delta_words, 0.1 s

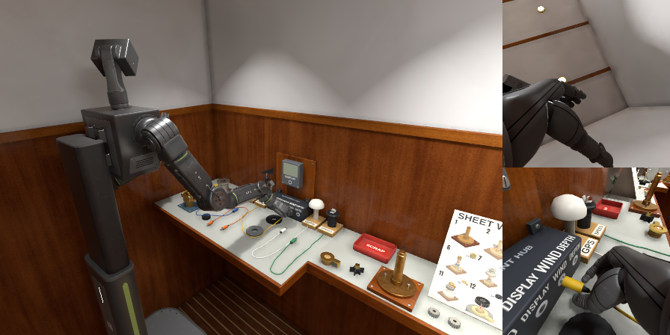R 157 688 1172, 31 83 46, 76 7 -65, 11, tips 13 24 104, 13 57 105, 5 37 54, -9 36 48, -18 35 43. L -448 243 1355, -6 -70 72, -57 61 55, 81, tips 13 10 103, 18 -89 104, 3 -90 105, -11 -90 102, -24 -88 86. Base. Camera 731, -1 35 94, 100 3 0

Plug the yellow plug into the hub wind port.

R left 4 down 1 near 6 tipaway 1 cw 1 tipright 1 open 3t500497500i500501500m500499505r500499504l501498503 L right 0 B500500500
